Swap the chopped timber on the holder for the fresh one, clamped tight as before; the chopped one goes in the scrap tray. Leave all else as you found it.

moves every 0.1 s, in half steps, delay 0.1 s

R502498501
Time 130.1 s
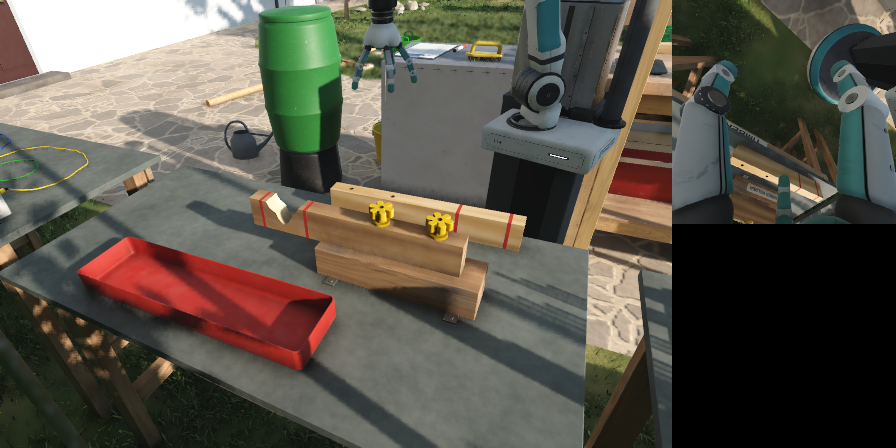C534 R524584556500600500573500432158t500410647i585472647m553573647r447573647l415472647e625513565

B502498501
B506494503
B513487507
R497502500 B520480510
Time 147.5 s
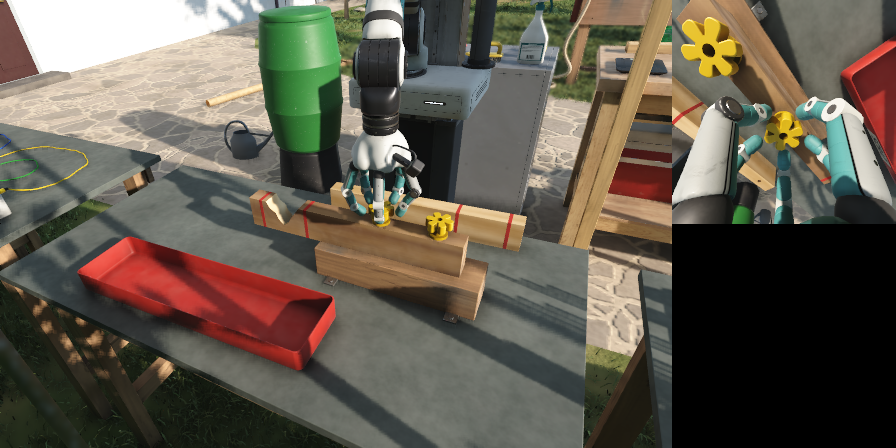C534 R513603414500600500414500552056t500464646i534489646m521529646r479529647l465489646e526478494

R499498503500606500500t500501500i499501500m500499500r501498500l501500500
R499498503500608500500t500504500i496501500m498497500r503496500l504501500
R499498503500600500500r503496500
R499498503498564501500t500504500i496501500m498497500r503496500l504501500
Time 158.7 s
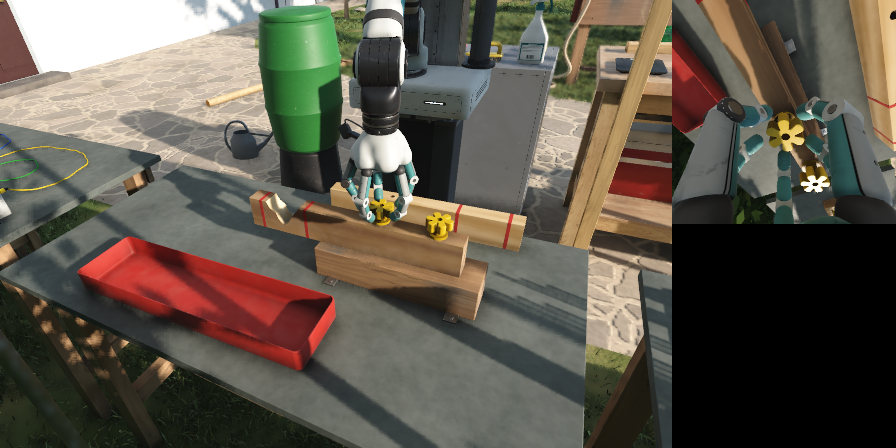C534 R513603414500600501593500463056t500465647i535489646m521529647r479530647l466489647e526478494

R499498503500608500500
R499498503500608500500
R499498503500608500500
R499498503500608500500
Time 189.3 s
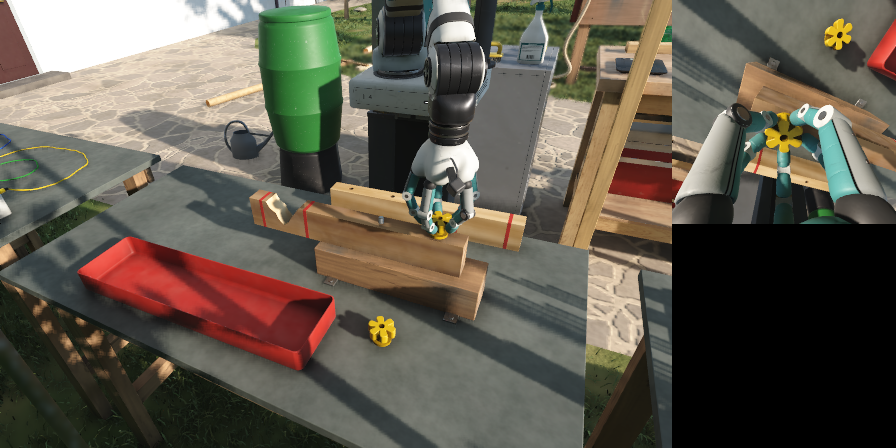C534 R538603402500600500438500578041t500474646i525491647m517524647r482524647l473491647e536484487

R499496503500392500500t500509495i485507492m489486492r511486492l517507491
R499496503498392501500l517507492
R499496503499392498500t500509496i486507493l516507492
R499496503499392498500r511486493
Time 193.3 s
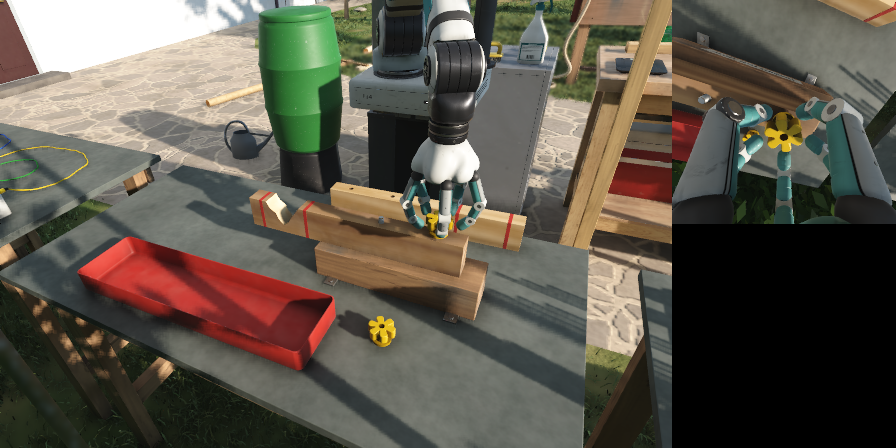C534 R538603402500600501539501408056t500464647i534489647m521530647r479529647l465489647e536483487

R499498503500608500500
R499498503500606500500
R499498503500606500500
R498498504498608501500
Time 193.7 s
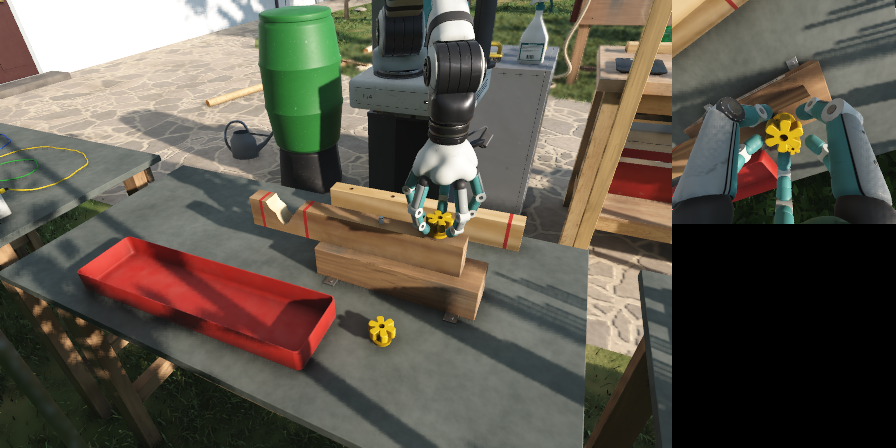C534 R538603402500600501462501407056t500464647i534489647m521530647r479529647l465489647e536484487

R498498504498608501500
R499496503499608498500
R498496501499608498500
R498498501500606500500
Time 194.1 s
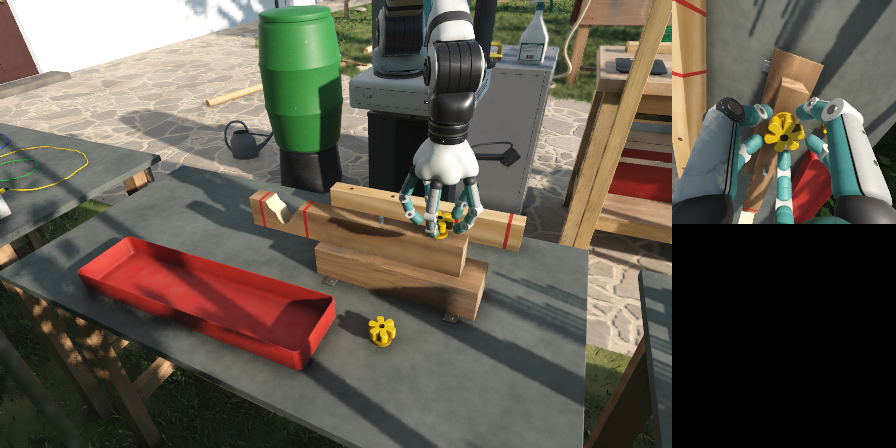C534 R538603402500600500407500462056t500464647i534489647m521530647r479529647l465489647e536483487

R499498503500606500500
R500498504500608500500
R499498503500608500500
R499498503500608500500t500502500i499500500m499498500r501499500l502500500
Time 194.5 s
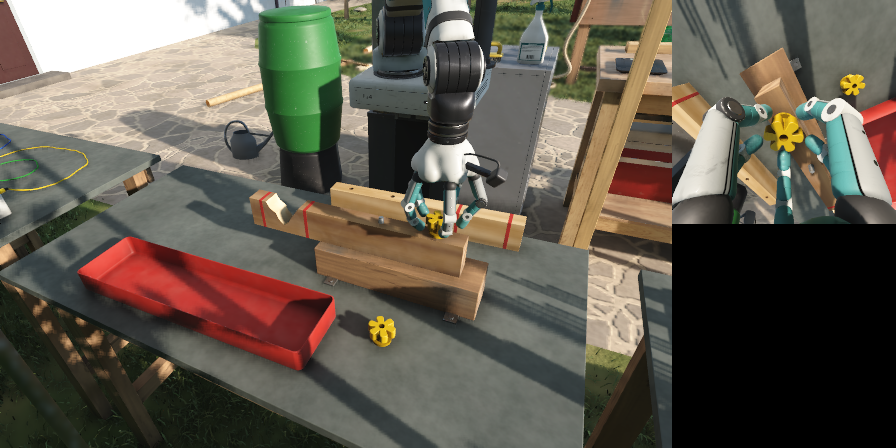C534 R538603402500600500408500540056t500464647i534489647m521530647r479529647l465489647e536483487

R499498503500608500500t500505500i496501500m497496500r503496500l505501500
R499496503500604500500t500505500m497495500
R499496503500570500500t500505500i496502500m497495500r503496500l505502500
R499498503500530500500t500505500i495502500m497495500r503496500l505502500
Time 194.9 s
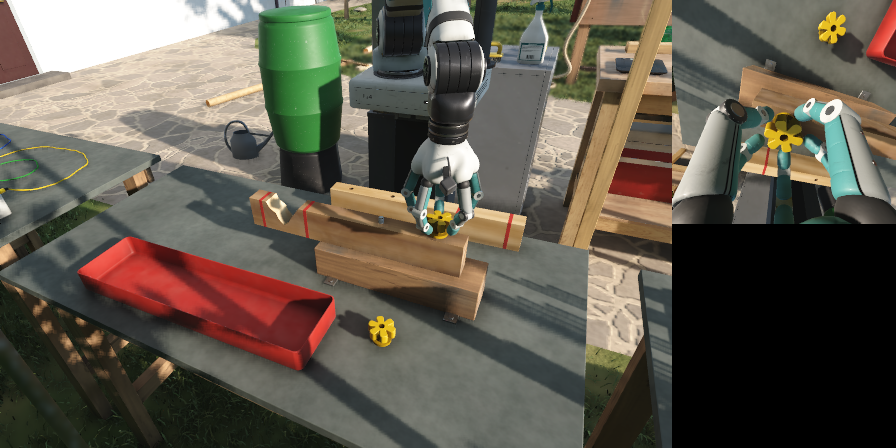C534 R538603402500600500463500593049t500468647i532489647m519527647r481527647l469490647e536483487

Rt500505500m496495500r503496500l505502500
Rt500500499i495501500m499500500r503496500l505502500
R499498503500496500500t500499499i500500499r503496500l505502500
R499498503500464500500t500505498i495502498m495494497r503496498l505501498
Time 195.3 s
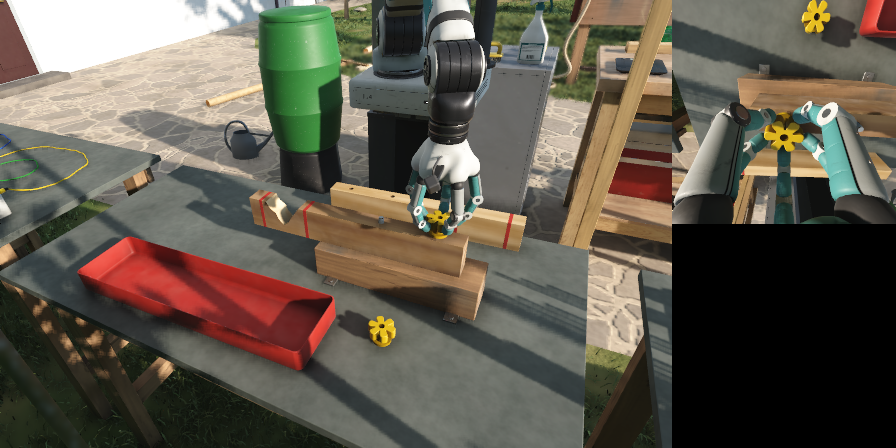C534 R538603402500600500476500597043t500471647i529491647m518525648r483523647l473491647e536483487

R499498503500422500500t500511497i489503495m491488494r506492495l510503495
R498498501500398500500t500514495i483505493m488484492r510488492l515505492
R498498501499392498500i483504493m489484492
R499498503499392498500m490484492r511489493l513504493
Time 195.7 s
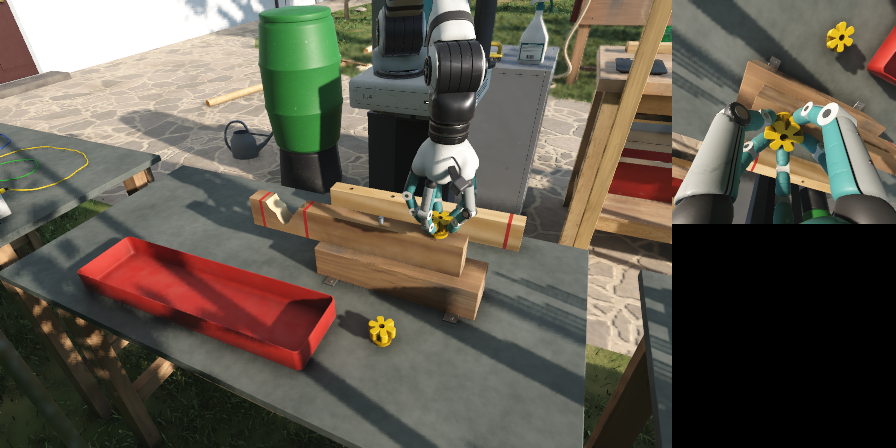C534 R538603402500600500434499575040t500472647i528492646m517524647r483521646l476492646e536483487

R499498503500394500500m491484492r512490493
R499498503500392500500
R499498503499392498500
R498498501499392498500
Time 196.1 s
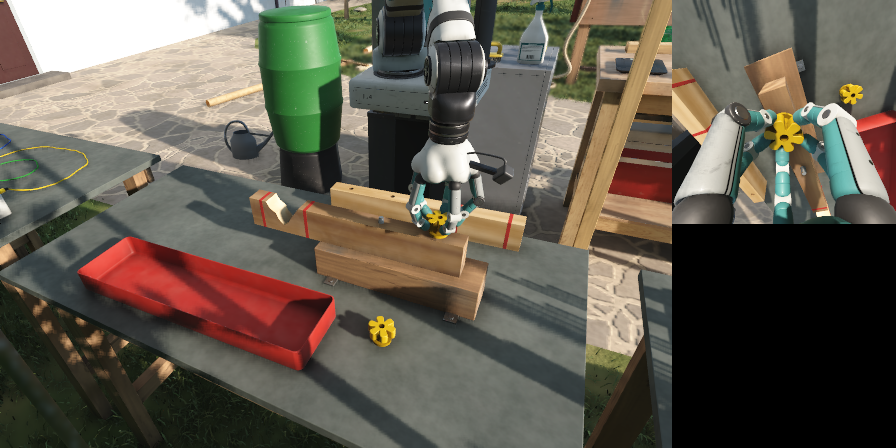C534 R538603402500600500400500506040t500472646i528492646m516524647r483520646l476493646e536483487

R498498501500392500500
R498498501500392500500i484503493m491484492r513491493l512504494
R498498501500392500500
R498498501500392500500
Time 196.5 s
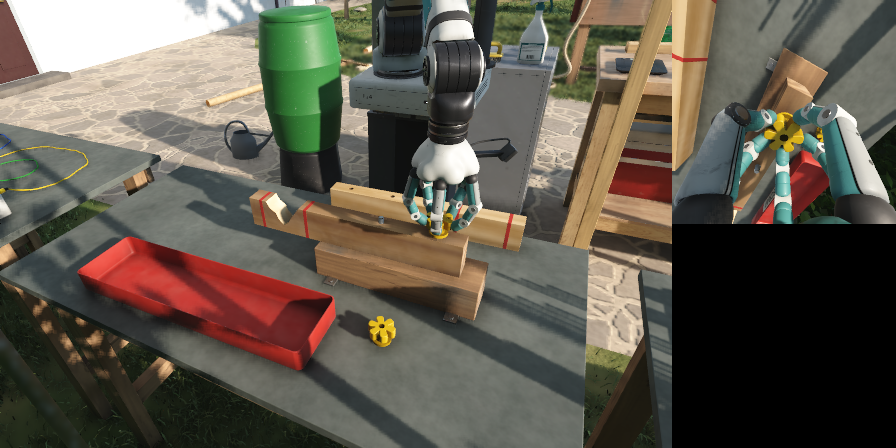C534 R538603402500600500426500433040t500472647i528492646m516524647r483520646l476492646e536483487

R499498503498392501500
R499498503498392501500
R499498503500392500500
R498498501500392500500i484502493m491484492r513492494l511504495
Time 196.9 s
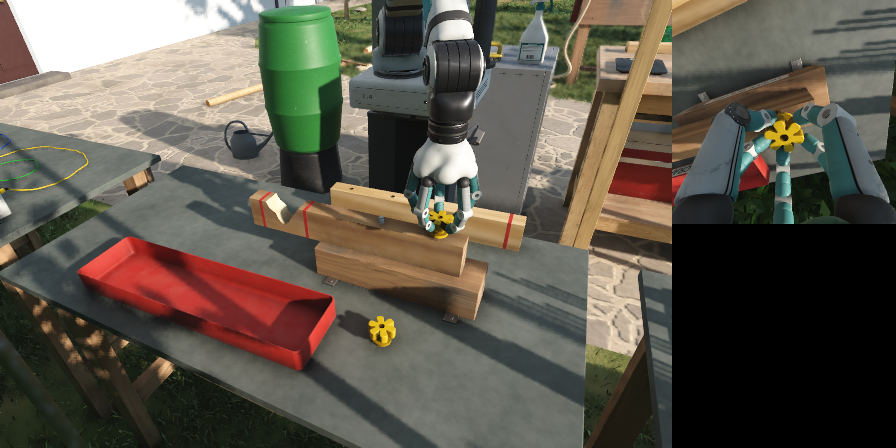C534 R538603402500600500496500400040t500472647i528492646m517524647r483521646l476493646e536483487

R499498503500394500500
R499498503500394500500
R501498502500392500500
R499498503498392501500
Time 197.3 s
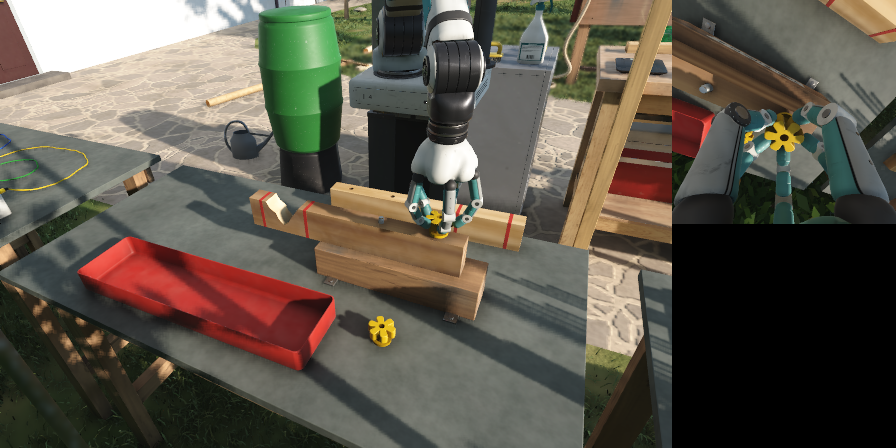C534 R537603402500600501568500427040t500472647i528491646m517524647r484521646l476493646e536483487

R499498503498392501500
R499498503500392500500
R499498503500392500500
R499498503499392498500i484504493m490485492r510491494l510503495
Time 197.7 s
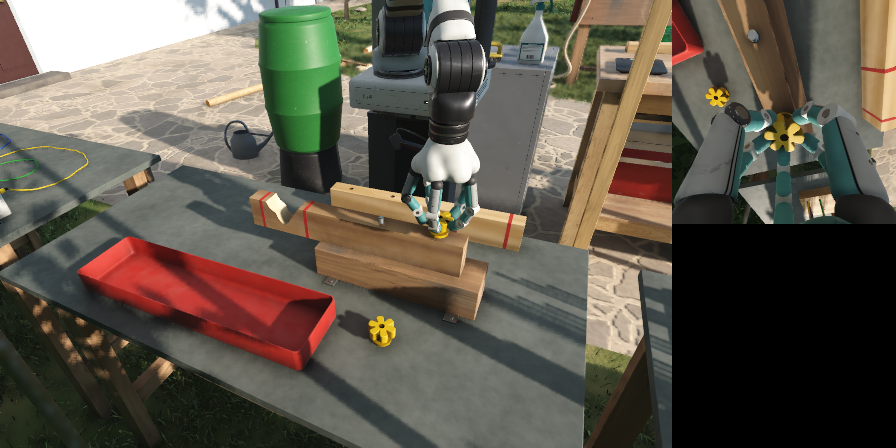C534 R538603402500600501600500497040t500472647i528491646m518524647r484521646l476493646e536483487

R499498503499392498500t500506498i492502497m495493497r506496498l505501498
R499498503500392500500t500499500i499500500m500499500r500500501l499500500
R499498503498392501500i500499500m501500500r500501500
R499498503499392498500t500499500i501499500m501500500l499500500
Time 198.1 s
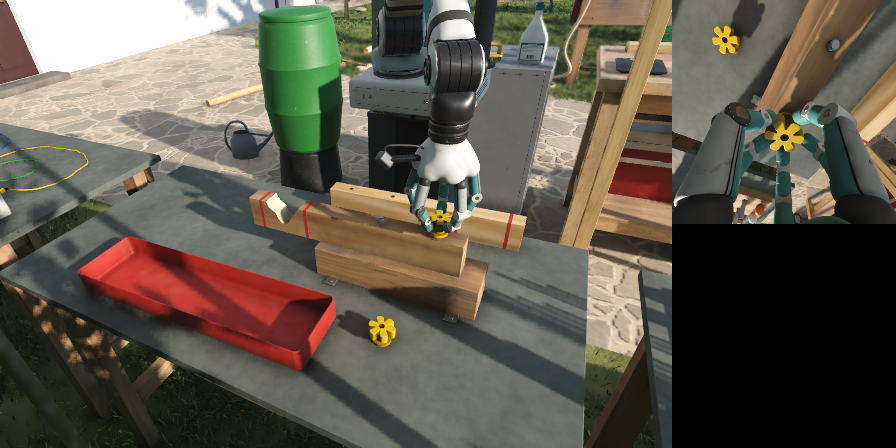C534 R538603402500600501572500570041t500472647i529492647m518525647r483521647l476493646e536483487

R499498503499432498500t500499500m501500500r500501499
R499498503500514500500t500499500i501499500m501501500r500502500l498500500
R499498503500580500500t500495500i505498500m503504500r497506500l494498500
R499498503500604500500t500494500i506498500m503505499r496507500l490496500
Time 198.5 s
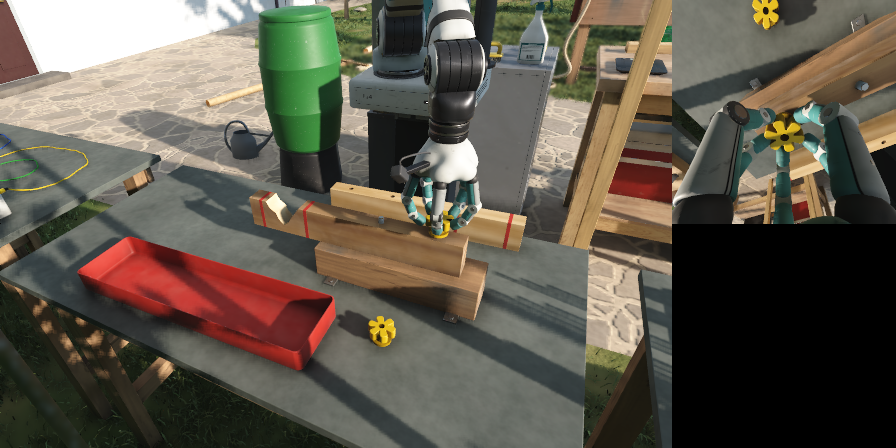C534 R538603402500600500539500592045t500469647i531491647m519526648r482522646l474493646e536483487

R498498504500606500500t500494499m502503499r497505500l490495500
R498498504500604500500t500498499i501499499l494496500
R498498501500606500500i499500500l499499500
R498498501500606500500t500501500
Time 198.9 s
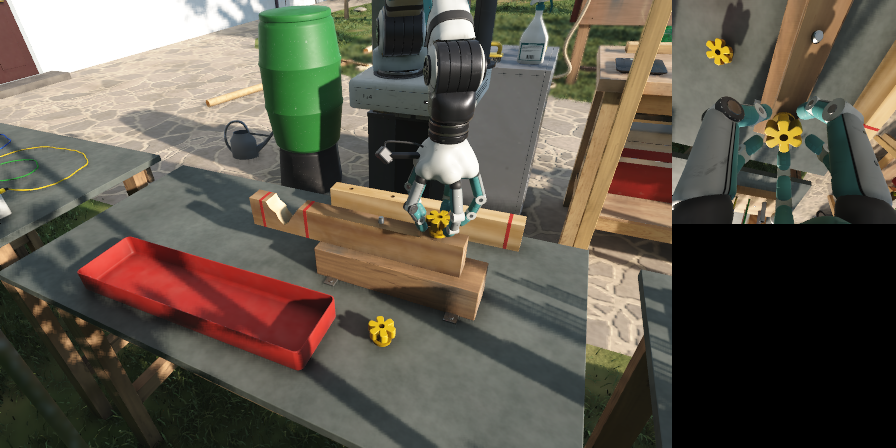C534 R538603402500600500592500539056t500463646i536489647m521529647r479528646l464489646e536483487

R499498503500606500500
R499498503500604500500
R499496503500604500500
R499496503500606500500
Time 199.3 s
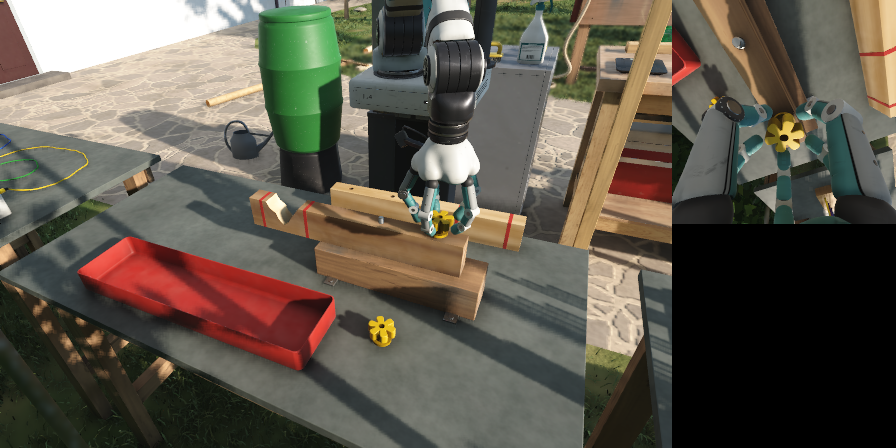C534 R538603402500600500593500463056t500464646i535489647m521529647r479528646l465489646e536483487

R499498503500606500500
R499498503500606500500
R499498503500604500500
R499498503500604500500
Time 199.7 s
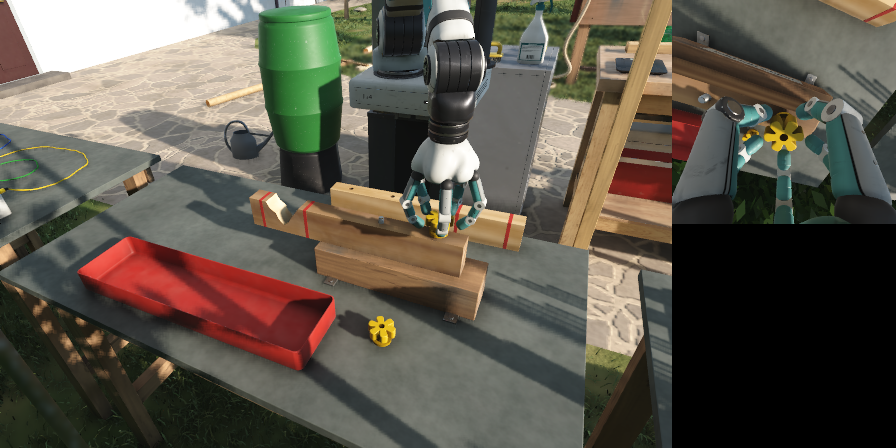C534 R538603402500600500540500408056t500464646i535489647m521529647r479528646l466489646e536483487

R499498503500606500500
R499498503500606500500
R499498503500606500500
R499498503500606500500
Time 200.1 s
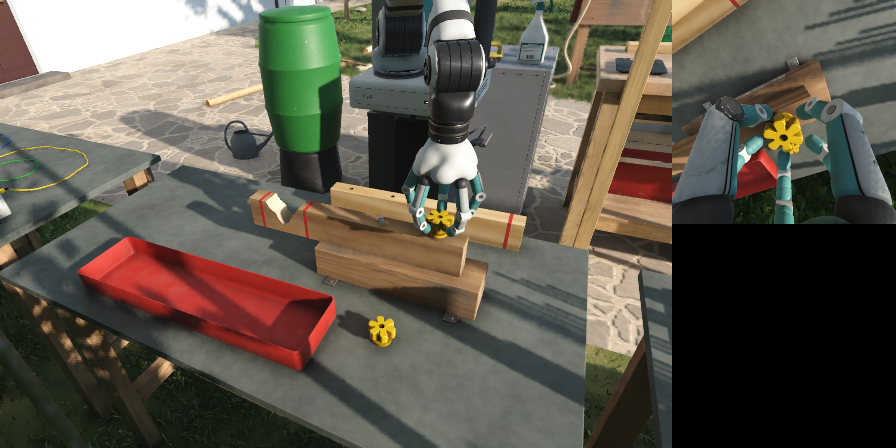C534 R538603402500600500464500407056t500464646i535489647m521529647r479528646l466489646e536483487

R498498504500604500500t500502500i496501500m498497500r502498500l502501500
R498498504499604498500t500504500i495502500m497496500r503496500l504501500
R499496503499586498500t500504500i495502500
R499496503500546500500t500504500i494502500m497496500r503496500l504501500
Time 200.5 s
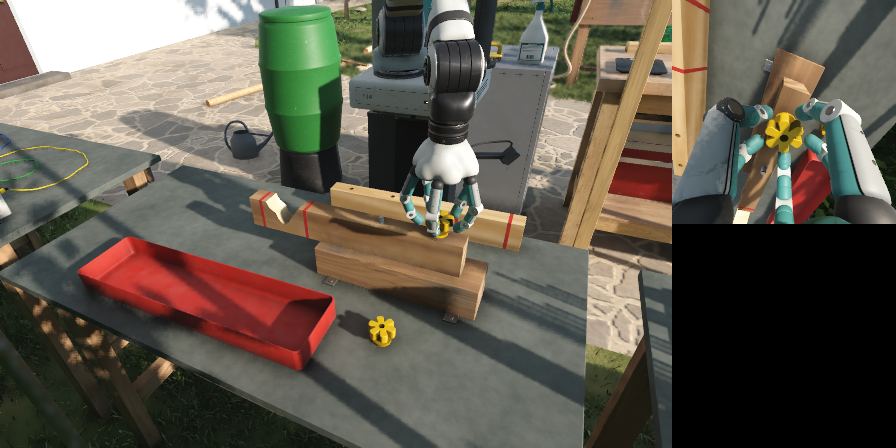C534 R538603402500600500409500458052t500466646i532490647m520528647r480527647l467489646e536483487

Rt500504500i494502500m497496500r503496500l504501500
Rt500504501i497501500m497496500r503496500
Rt500504500i500500499m500500499r500500499l504501500
R499498503500480500500t500499500i500500499m500500499r500500499l504501500
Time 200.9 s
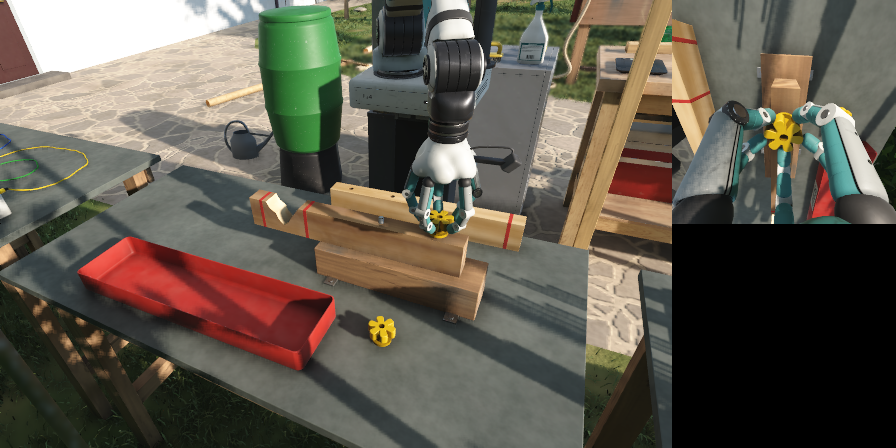C534 R538603402500600500402500478044t500470647i528491648m518525647r482524647l471491646e536483487

R499500503500442500500l504501500
R499498503498410501500l504502501
R499498503498400501500t500505499i494502498m497496499r504496499l503502499
R498498501500398500500t500510497i488503495m494491496r507492496l509504495
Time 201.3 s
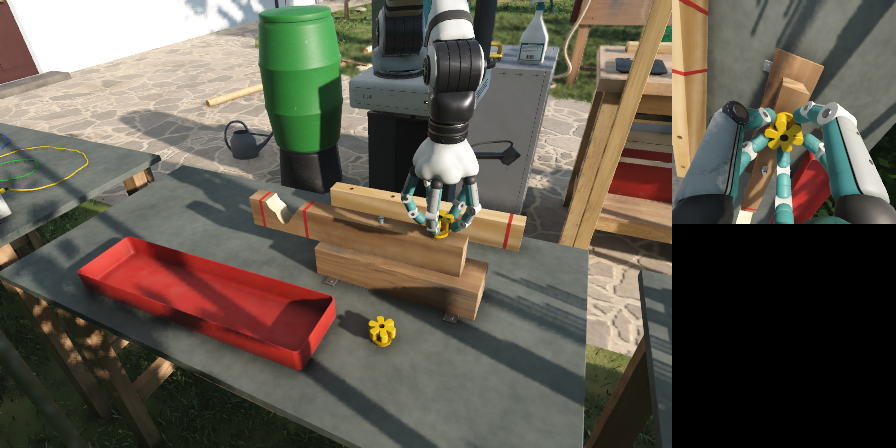C534 R538603402500600500417500444046t500470647i529491647m518526647r481524647l474491647e536483487

R498498501500398500500t500513495i483505492m490486493r510487493l514505492
R498498501499398498500r510488493
R499496503499398498500t500509496l512506494
R499496503500398500500l511507494
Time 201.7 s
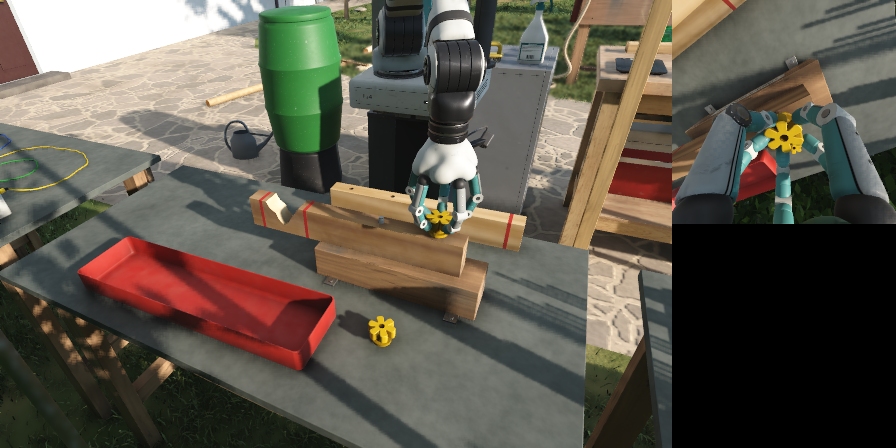C534 R538603402500600500478500402040t500474646i527491646m517524646r482522646l477490646e536483487

R499496503500398500500
R499496503500398500500r511490494l511508494
R499496503500398500500
R499496503500398500500
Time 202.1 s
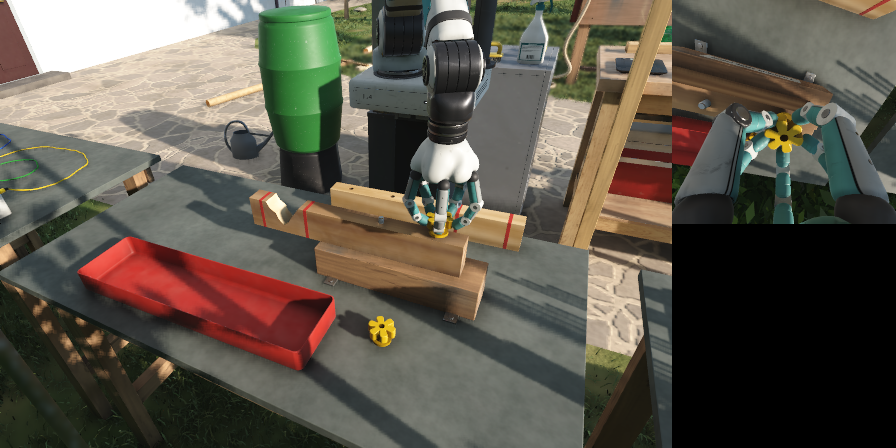C534 R538603402500600500551500414040t500475646i527491646m517524646r482522646l477490646e536483487

R499496503500398500500
R499494503498398501500
R499494503498398501500
R499494503500398500500
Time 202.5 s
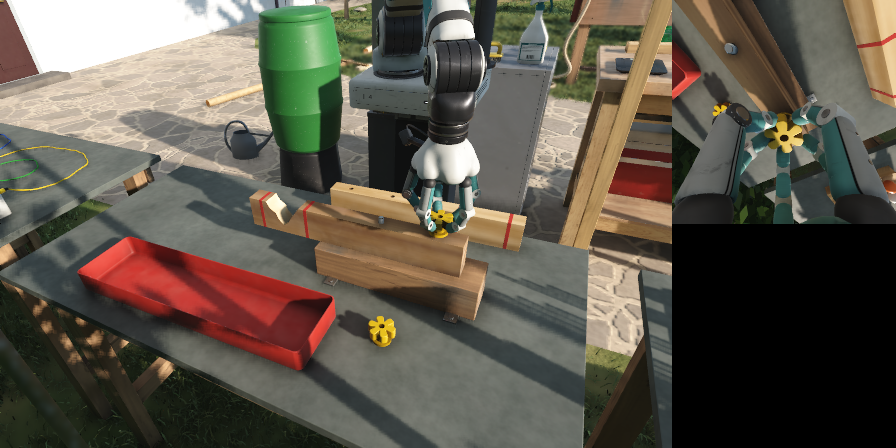C534 R538603402500600500596500472040t500475646i527491646m517524646r482523646l476491646e536483487

R499492503500398500500
R499492503500418500500
R499494503500456500500i485506493l510508494
R499494503
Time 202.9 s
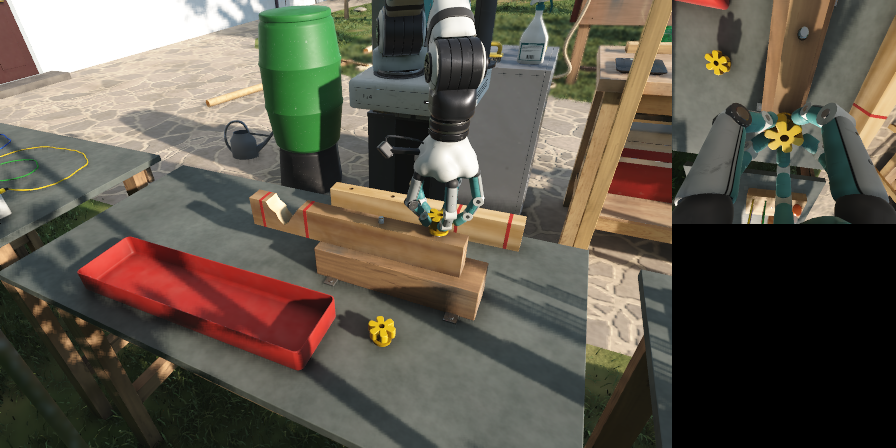C534 R538602402499600500590500544040t500475646i527491646m517524646r482523646l477491645e536483487

hold
hold
hold
R499490503l509507495
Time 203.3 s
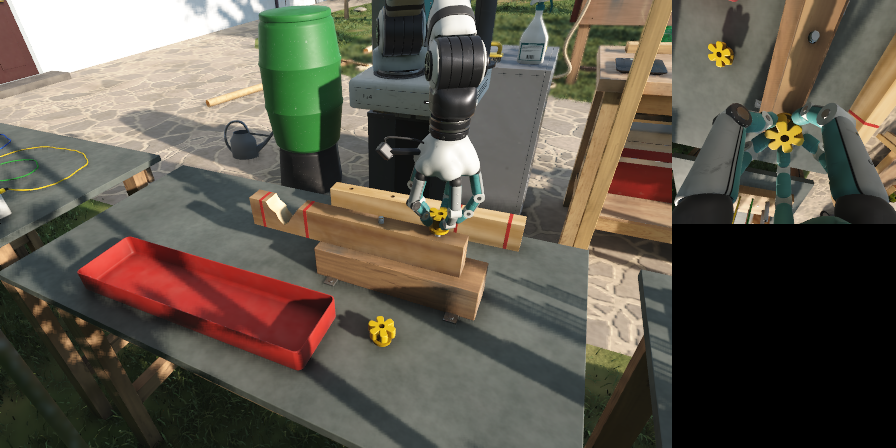C534 R538601402499600500589500546040t500475645i528491646m517524646r483523646l477491645e536483488

R502480503500504500500
R518466505500520500500
R541458509500538500500
R574468514500552500500
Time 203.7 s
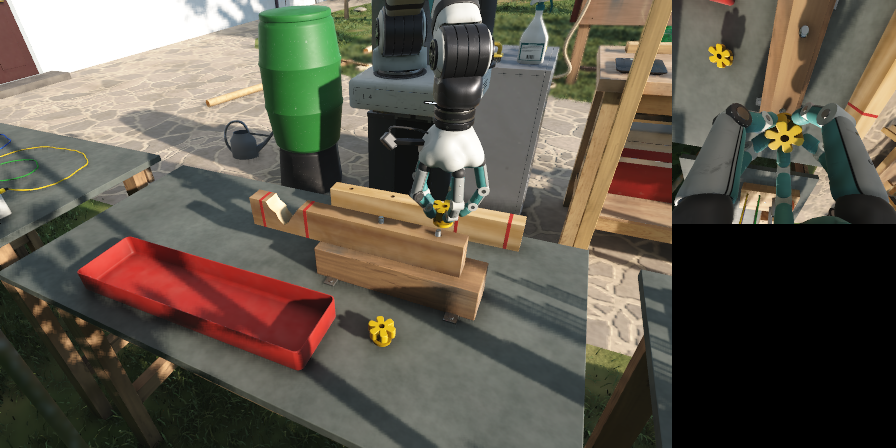C534 R542595403499600500595500532040t500475646i528491646m517524646r483523646l477491645e538481490

R597486518500562500500
R607500519500566500500
R605504518499566498500
R600518519499566498500
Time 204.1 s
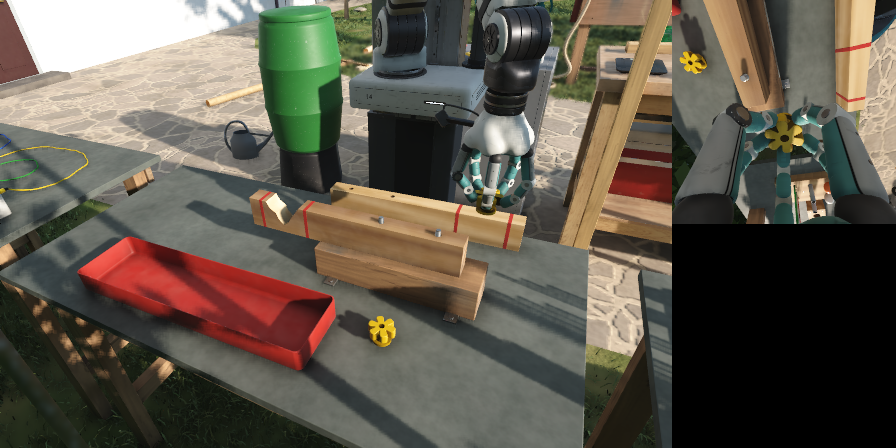C534 R561594406499600500600501492040t500475646i528491646m517524646r483523646l477491645e544480492

R595536518499566498500
R581560515502568499500
R561580513502568499500i485507493r511488493l508508496
R537596509499566498500
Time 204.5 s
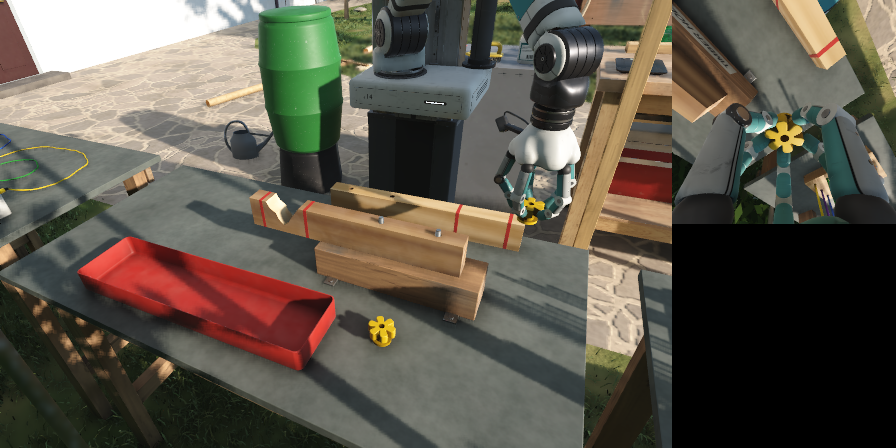C534 R580604408499600501584501445040t500475645i528491646m517524646r483523646l477491645e552483490

R518602505497566499500
R505602504499566498500r510489494
R499598503499560498500
R499578503499542498500
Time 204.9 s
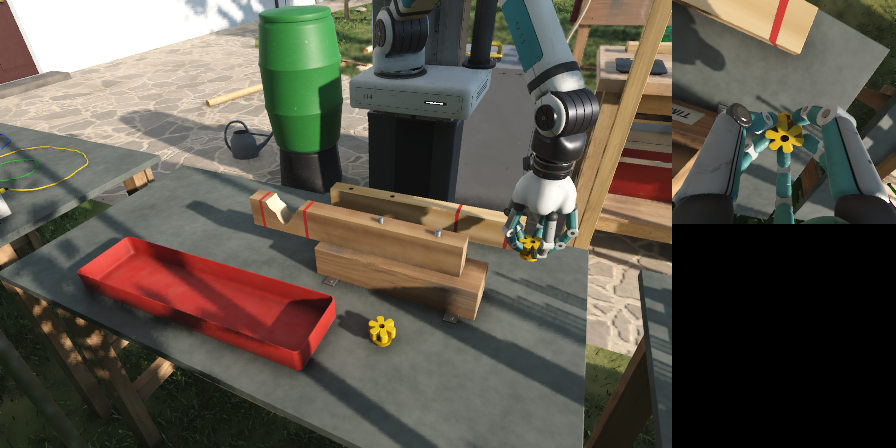C534 R584627409500600501549501413040t500475645i528492646m517525646r482523646l476492646e558493481

R499556503500524500500m491486493r511488493
R499534503
R498520504
R498508501
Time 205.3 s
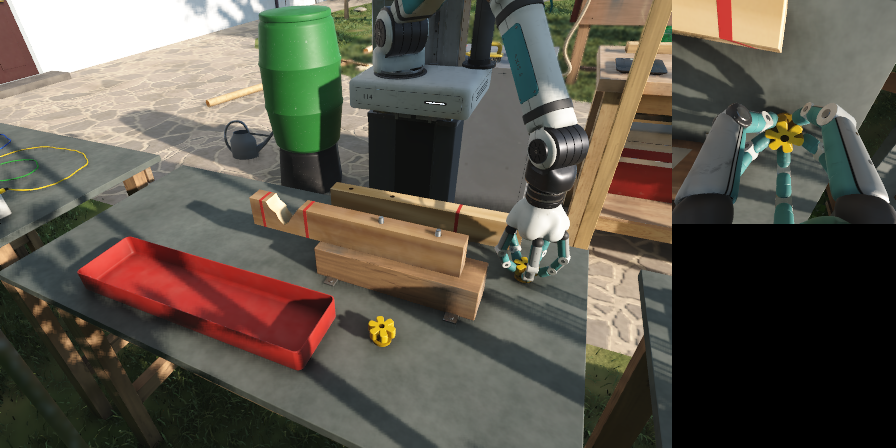C534 R584638409500600501534501406040t500475645i528492646m517525646r483523646l476492646e560501476

R498500501
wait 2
Rt500504498i492504497m495493497r506494497l504504498
Rt500501500i499500500m500499500r500499500l501500500
Rt500499500i501500500m500501500r500501500l499500500
Rt500499500r500501500l499500500
Rt500499500i500500499m500501500r500501500l499500500
Rt500499500i501500500m501501500r499501500l498500500
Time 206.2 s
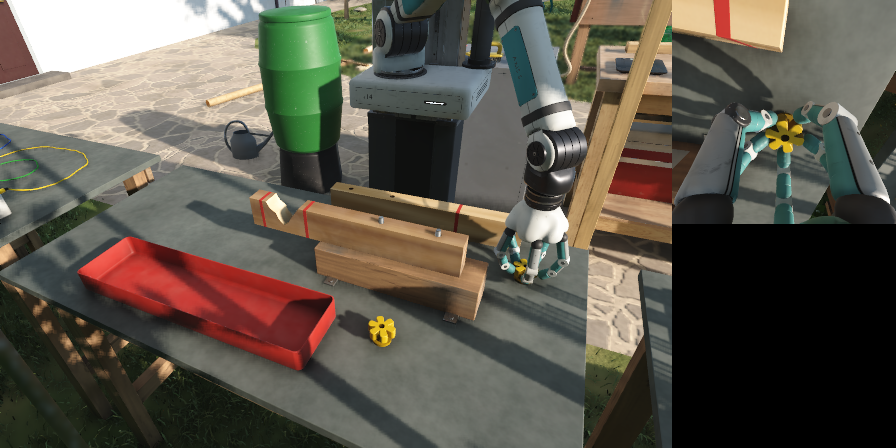C534 R584639409500600501535501406044t500473646i529491647m518526647r482525646l475491646e560502475

Rt500494500i505499500m503504500r497504500l494499500
Rt500488500i509497500m506507500r495508500l489498500
Rl489497500
Ri505498500m503503500r497504500
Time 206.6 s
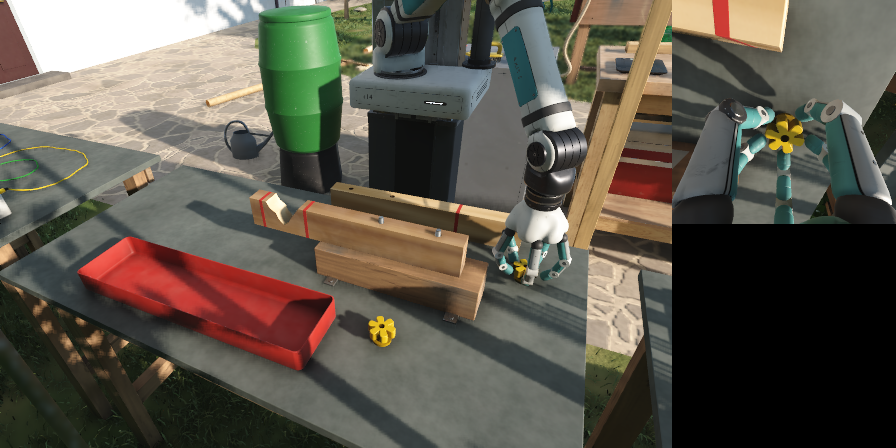C534 R584639409500600501535501406060t500463646i536489646m523532647r478531646l467489646e560502475

Rt500497501i501499500r499501500l496499501
Rm499499500
R499488503
R499474503
